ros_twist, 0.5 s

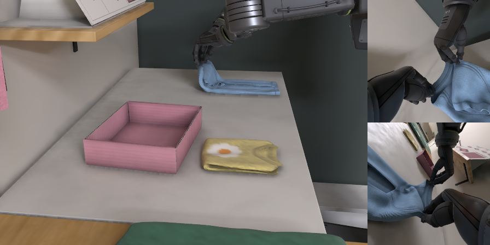R 581 -134 85, 35 12 -93, 17 97 19, 0, tips 13 32 105, 18 44 106, 5 44 106, -11 38 102, -23 40 91. L 564 -24 101, 32 -3 -95, -91 27 -32, 0, tips 13 -41 103, 19 -44 106, 3 -43 107, -11 -39 102, -23 -39 92. Base. Camera 195 1299 429, 29 -88 -37, -95 -31 -1

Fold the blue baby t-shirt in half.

right_twist: {linear: {x: -0.008, y: 0.000, z: 0.002}, angular: {x: 0.01, y: -0.04, z: 0.02}}
right_gripper: {position: 0.000}
right_thumb: {thumb_x: 0.000, thumb_y: 0.000, thumb_z: 0.000}
right_index: {index_x: 0.000, index_y: 0.000, index_z: 0.000}
right_middle: {middle_x: 0.000, middle_y: 0.000, middle_z: 0.000}
right_ring: {ring_x: 0.000, ring_y: 0.000, ring_z: 0.000}
right_little: {little_x: 0.000, little_y: 0.000, little_z: 0.000}
left_twist: {linear: {x: -0.010, y: -0.003, z: 0.002}, angular: {x: 0.01, y: -0.03, z: 0.00}}
left_gripper: {position: 0.000}
left_thumb: {thumb_x: 0.000, thumb_y: 0.000, thumb_z: 0.000}
left_index: {index_x: 0.000, index_y: 0.000, index_z: 0.000}
left_middle: {middle_x: 0.000, middle_y: 0.000, middle_z: 0.000}
left_ring: {ring_x: 0.000, ring_y: 0.000, ring_z: 0.000}
left_little: {little_x: 0.000, little_y: 0.000, little_z: 0.000}
cmd_vel: {linear: {x: 0.000, y: 0.000}, angular: {z: 0.000}}
